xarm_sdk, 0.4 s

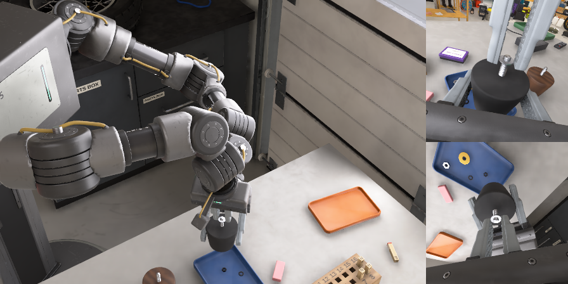R 611 13 162, -6 25 -97, -98 -21 1, 15. L 614 1 101, 29 -91 -28, -95 -30 -1, 66. Base. Camera 914 -672 1063, -32 66 -68, 90 43 0
right.set_servo_cartesian([610.8, 12.9, 162.2, 179.7, 14.8, -77.7])
right.set_gripper_position(115)
left.set_servo_cartesian([614.2, 0.6, 101.2, -178.5, -73.6, -74.1])
left.set_gripper_position(512)
base.move(0.0, 0.0, 0.0)

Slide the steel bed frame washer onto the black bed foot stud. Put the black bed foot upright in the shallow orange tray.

right.set_servo_cartesian([610.9, 12.7, 156.7, 179.7, 14.8, -77.7])
right.set_gripper_position(0)
left.set_servo_cartesian([614.0, 0.7, 101.2, -178.5, -73.6, -74.1])
left.set_gripper_position(437)
base.move(0.1, 0.0, 0.0)
